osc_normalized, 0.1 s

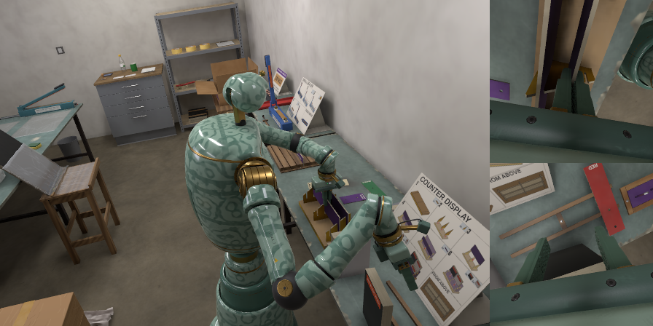R 381 -526 203, 30 -26 -92, -21 -96 21, 60. L 366 -20 96, -1 0 -100, -100 -1 1, 3. Base. Camera -50 -1082 933, 9 87 -48, 98 -17 -13

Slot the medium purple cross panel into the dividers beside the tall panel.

[0.000, 0.000, 0.000, 0.000, 0.000, 0.000, -0.09, 0.003, -0.002, -0.028, 0.000, 0.000, 0.000, 0.99, 0.000, 0.000, 0.000]
